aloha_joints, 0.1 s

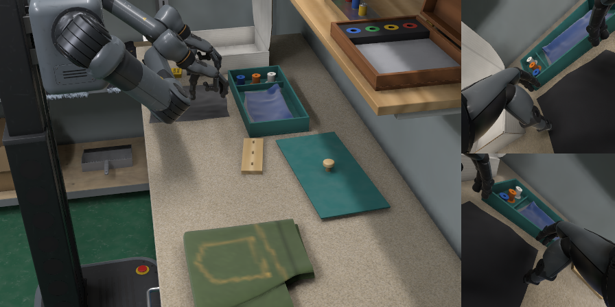R joints 44 -4 -80 85 2 -95 94, 425 206 874, 3 0 -100, 100 -4 3, 79, tips 16 -1 124, 28 94 125, 6 95 125, -13 40 67. L joints -27 84 -13 123 27 -31 54, 440 392 874, 2 1 -100, -100 5 -2, 80, tips 17 1 124, 28 -95 125, 6 -95 124, -13 -40 67. Torso joints 708. Base. Camera 152 -1648 1805, 15 84 -53, 98 -20 -3
[-0.479, 1.463, -0.230, 2.155, 0.468, -0.544, 0.950, 0.83, 0.017, 0.001, 0.124, 0.028, -0.095, 0.125, 0.006, -0.095, 0.124, -0.013, -0.040, 0.067, 0.765, -0.062, -1.398, 1.488, 0.042, -1.650, 1.637, 0.83, 0.016, -0.001, 0.124, 0.028, 0.094, 0.125, 0.006, 0.095, 0.125, -0.013, 0.040, 0.067, 0.708, 0.000, 0.000, 0.000]

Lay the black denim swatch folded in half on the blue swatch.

[-0.637, 1.396, -0.184, 2.152, 0.353, -0.476, 0.940, 0.84, 0.017, 0.001, 0.124, 0.028, -0.095, 0.125, 0.006, -0.096, 0.124, -0.013, -0.040, 0.067, 0.812, -0.063, -1.552, 1.504, 0.116, -1.666, 1.816, 0.83, 0.017, -0.002, 0.124, 0.028, 0.094, 0.125, 0.006, 0.095, 0.124, -0.013, 0.040, 0.066, 0.708, 0.000, 0.000, 0.000]
